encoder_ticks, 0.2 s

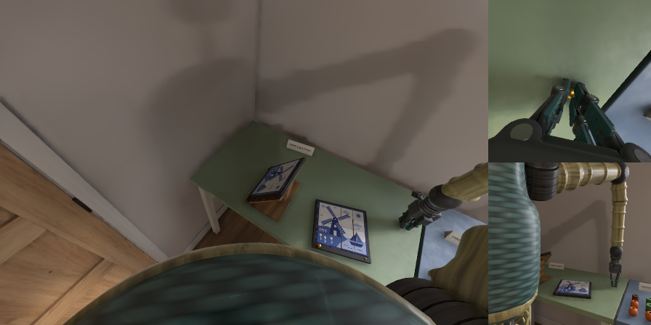R joints 128 58 -28 99 -30 -11 -5, 395 -765 25, 1 -1 -100, -45 -89 1, 11. Torso joints 819. Camera 126 -20 883, 63 -7 -77, -12 -99 -1
3505,2703,1731,3176,1702,1926,1994,11,819

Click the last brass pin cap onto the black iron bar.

3505,2704,1731,3176,1702,1927,1994,0,819
